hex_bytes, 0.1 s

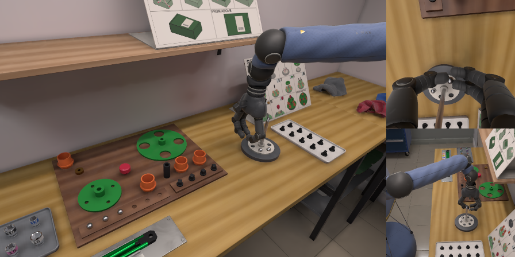R 226 506 716, 0 100 0, -45 0 89, 4, tips 0 -15 159, 15 8 159, -15 14 161. Base. Camera 574, 3 55 83, 100 -6 0

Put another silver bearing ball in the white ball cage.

7817DD86E800800800FFF800800800800800800800800800800800800
